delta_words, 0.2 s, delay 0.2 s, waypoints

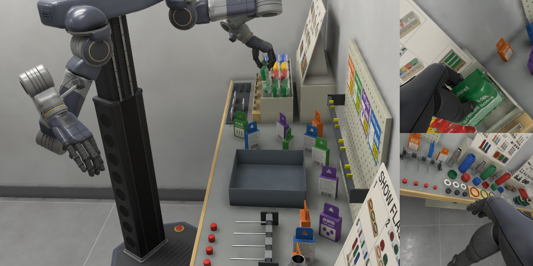R -351 600 994, 0 100 -1, 76 0 -64, 96, tips 15 -12 123, 21 106 124, 4 106 125, -13 107 122, -28 104 102. L 214 678 1764, 13 99 -2, -94 13 31, 8, tips 16 -36 124, 21 -60 125, 4 -58 124, -13 -56 122, -28 -56 109. Base. Camera 1708, -4 48 88, 100 9 0

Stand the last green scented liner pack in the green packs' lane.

R right 0 tipaway 0t500500500 L right 2 down 48 close 8t501491498i499506498m500500499r500502499l500499500 B500500500
